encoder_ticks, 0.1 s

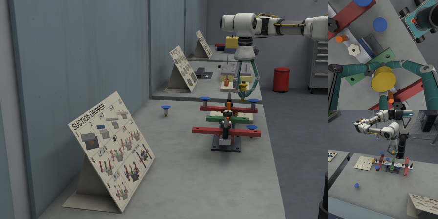R joints 88 43 -83 113 -89 95 136, 412 -94 219, -1 2 -100, -41 91 3, 12, tips 0 -13 198, 11 6 198, -11 6 198. Torso joints 446. Base. Camera 454 1519 603, 17 -95 -27, -98 -18 0
3045,2538,1104,3339,1036,3125,3596,12,0,-13,198,11,6,198,-11,6,198,446,0,0,2048

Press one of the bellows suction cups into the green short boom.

3004,2510,1083,3327,991,3086,3565,0,0,-1,194,-7,-5,190,6,-2,191,446,0,0,2048
